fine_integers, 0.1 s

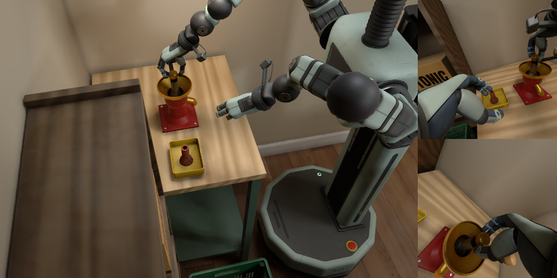R 568 -208 1007, 0 0 -100, 98 -19 0, 30, tips 12 18 105, 20 61 105, 5 61 105, -8 36 47. L 433 -9 1024, 14 -55 -82, -97 -23 -1, 42, tips 13 -12 104, 20 -66 105, 5 -66 105, -9 -34 55. Base. Camera 623 716 1833, -11 -61 -78, -98 20 -2
56791,-20834,100723,24263,19952,41,2983,1193,1846,10456,2036,6113,10471,516,6067,10465,-818,3577,4727,43264,-880,102407,21076,-16822,6681,4194,1287,-1177,10448,2037,-6628,10543,509,-6634,10529,-852,-3392,5539,0,0,0

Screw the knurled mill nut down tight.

56809,-20938,100724,18725,25243,36,3152,1201,1788,10460,2038,6220,10448,512,6160,10444,-818,3477,5127,43289,-936,102396,21086,-16820,6676,4194,1298,-1168,10448,2034,-6634,10540,513,-6640,10525,-852,-3392,5549,-17,17,-3
